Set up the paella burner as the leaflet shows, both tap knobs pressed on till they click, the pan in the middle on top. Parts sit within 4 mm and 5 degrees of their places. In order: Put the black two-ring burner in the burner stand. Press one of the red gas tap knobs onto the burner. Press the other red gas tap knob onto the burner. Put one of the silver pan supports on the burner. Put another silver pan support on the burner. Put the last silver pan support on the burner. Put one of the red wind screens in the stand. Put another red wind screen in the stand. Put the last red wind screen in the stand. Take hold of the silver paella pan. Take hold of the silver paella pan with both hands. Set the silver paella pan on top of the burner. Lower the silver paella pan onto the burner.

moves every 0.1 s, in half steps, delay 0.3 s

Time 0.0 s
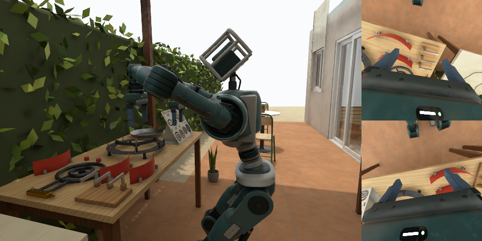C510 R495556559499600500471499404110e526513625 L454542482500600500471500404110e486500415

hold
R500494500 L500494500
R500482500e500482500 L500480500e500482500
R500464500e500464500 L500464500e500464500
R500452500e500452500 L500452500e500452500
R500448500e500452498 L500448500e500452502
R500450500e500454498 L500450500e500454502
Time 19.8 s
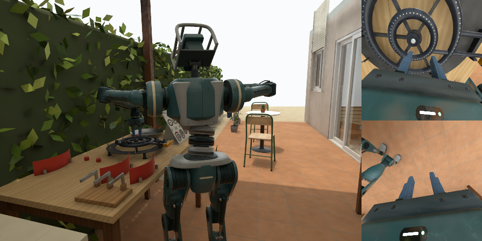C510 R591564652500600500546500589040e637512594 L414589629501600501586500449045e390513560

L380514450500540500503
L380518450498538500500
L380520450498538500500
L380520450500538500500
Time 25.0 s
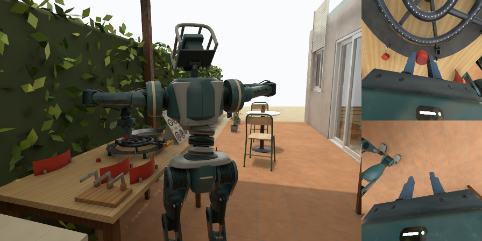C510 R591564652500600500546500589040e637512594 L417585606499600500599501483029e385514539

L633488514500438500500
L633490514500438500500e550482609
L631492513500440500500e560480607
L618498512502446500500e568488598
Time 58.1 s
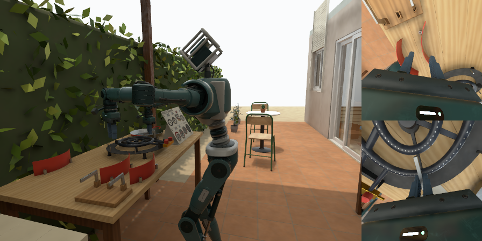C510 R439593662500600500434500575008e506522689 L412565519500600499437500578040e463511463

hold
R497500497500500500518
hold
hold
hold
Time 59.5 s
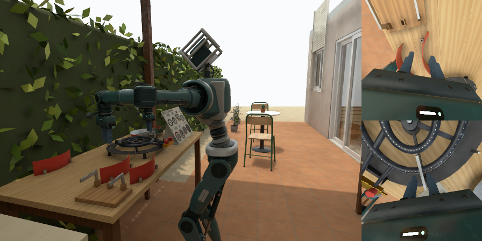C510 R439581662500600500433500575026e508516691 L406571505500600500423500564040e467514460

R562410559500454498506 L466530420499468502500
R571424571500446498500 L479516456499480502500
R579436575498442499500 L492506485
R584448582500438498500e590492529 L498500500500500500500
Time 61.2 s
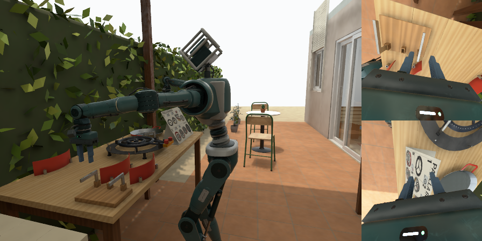C510 R473547694500600499400500496041e545509705 L395581478500600500405500531040e468517460

L506560507e495510503
L505562505e495514505
L502554501e493510506
L500542500
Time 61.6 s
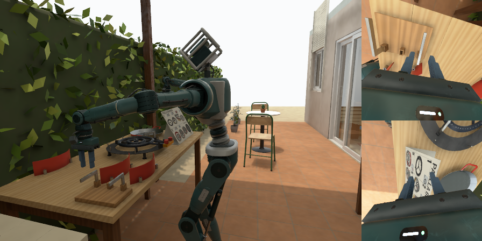C510 R473547694500600499400500496041e545509705 L396591479500600500405500532037e467518460

L500532500
L498518500
L500506500
hold
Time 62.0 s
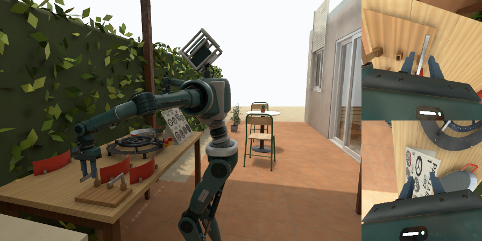C510 R473547694500600499400500496041e545509705 L396601480500600500405500532037e465520462

hold
L500500500500500502463
hold
hold
hold
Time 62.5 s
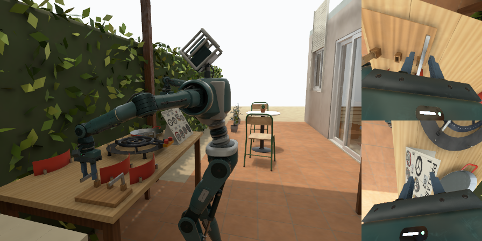C510 R473547694500600499400500496041e545509705 L396601480500600500405500532037e465520462

hold
hold
hold
hold
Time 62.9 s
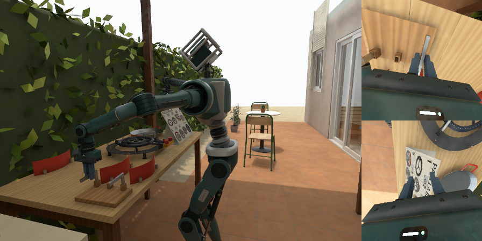C510 R473547694500600499400500496041e545509705 L396601480499600500405499532008e465520461

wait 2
L500478500
L500454502500502500500
L499424511500508500500
L499410527500516498500
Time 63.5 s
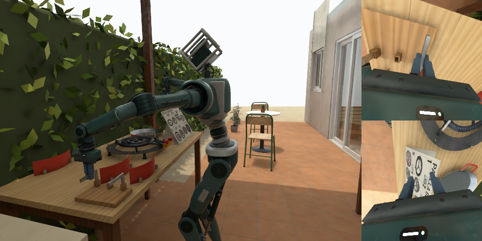C510 R473547694500600499400500496041e545509705 L396600480499600500405499532007e466520461

L498416565500538498500
L499434603500560500500
L501456626500574500500
L503472629500576498500e457480544
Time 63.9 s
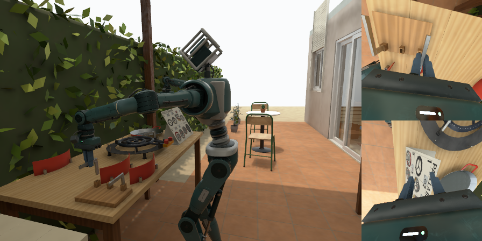C510 R473546694500600499400500496041e545509705 L396584486500600500410500544007e466516461

L504480633501574498500
L507486634502574500500
L511492635502574500500
L515496632500572500500
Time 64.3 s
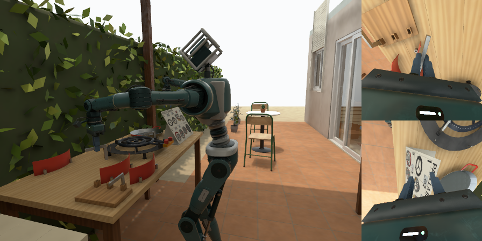C510 R473547694500600499400500496041e545509705 L397576513500600499446500584007e457513469

L519496633500572500500
L522498630502570500500e458494581
L527500631502570500500e464490585
L529504631500572500500
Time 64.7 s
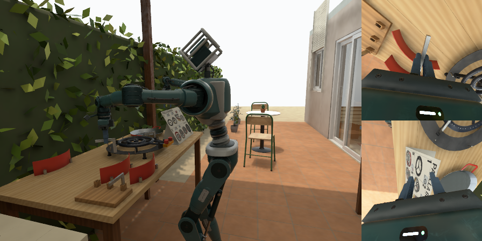C510 R473547694500600499400500496041e545509705 L400575542500600499498501600007e447512484

L533504630500572500500
L536504629501572498500
L540508628502572500500
L542510628500574500500
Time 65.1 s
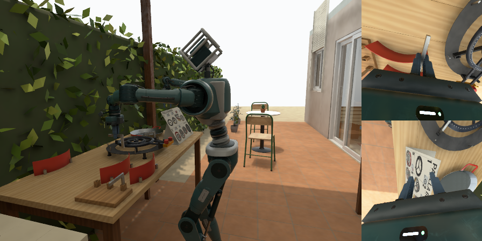C510 R473547694500600499400500496041e545509705 L406576569500600499548501588007e440511503

L544516625500574500500
L544522619502572500500
L541532597502560500500
L530536571500544500500
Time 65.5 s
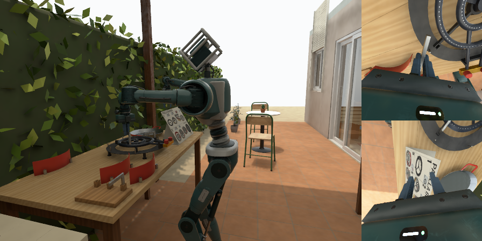C510 R473547694500600499400500496041e545509705 L415578596501600499586500550007e439514526

L518528539500524500500
hold
hold
hold
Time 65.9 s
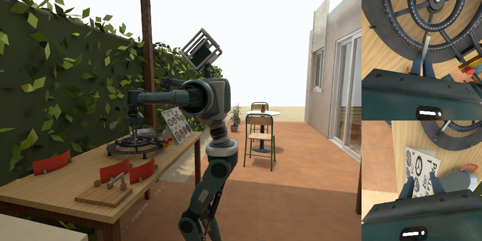C510 R473547694500600499400500496041e545509705 L422585612500600499598500519007e441518541

L500498500500500500500
hold
hold
hold
L500502498
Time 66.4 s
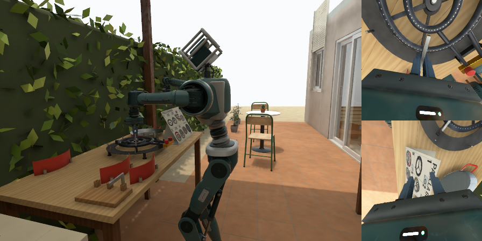C510 R473547694500600499400500496041e545509705 L422585612500600499598500519007e441519541

L499506494502500500500
L500510492
L500510494
L500510498
L500510500
L500512500
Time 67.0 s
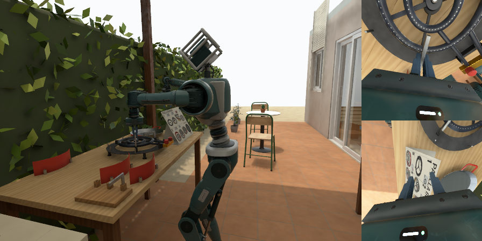C510 R473547694500600499400500496041e545509705 L422587611501600500598499519007e441519539

L500512500
L498512500
L498512500
L498512500
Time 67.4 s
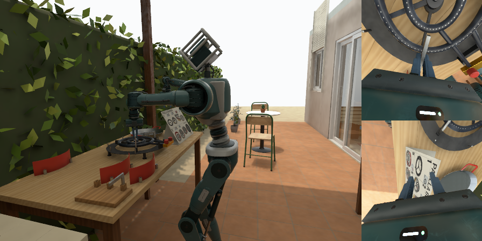C510 R473547694500600499400500496041e545509705 L422589611501600500598499519007e441521540

L498512500
L498510500
L498510500
L499512502
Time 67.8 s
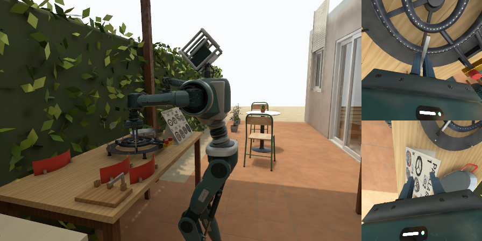C510 R473547694500600499400500496041e545509705 L422592611501600500598499519007e441522540

L499512502
L499512502
L498500500500500500500
hold
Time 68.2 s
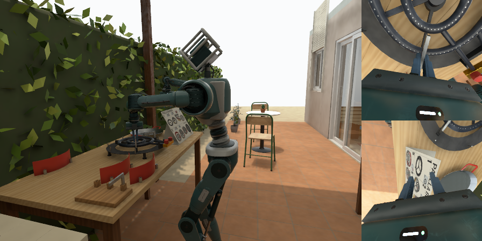C510 R474546694500600499400500496041e545509705 L422594611501600499598499519007e441523540

hold
L498500500500500502500
hold
hold
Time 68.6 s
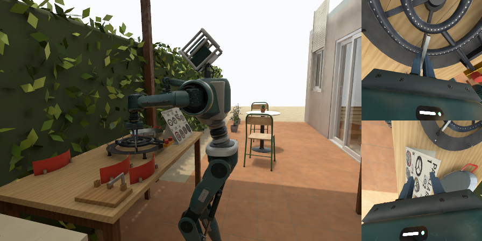C510 R473547694500600499400500496041e545509705 L422594611501600500598499519007e441523540

L500500500500500500500
hold
hold
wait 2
L500500500500500500518
